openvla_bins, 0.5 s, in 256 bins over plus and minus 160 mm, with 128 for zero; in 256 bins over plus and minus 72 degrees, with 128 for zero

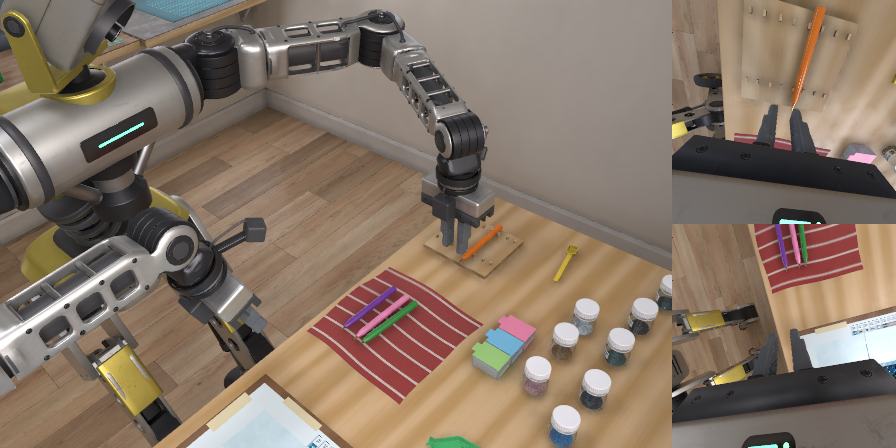R -116 129 820, 36 54 76, 67 42 -61, 18. L 203 31 1016, 9 77 63, 69 41 -60, 19. Base. Camera 727, -9 -77 -63

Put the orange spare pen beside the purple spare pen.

128 128 128 128 128 128 43 165 112 145 128 127 128 50 128 128 128
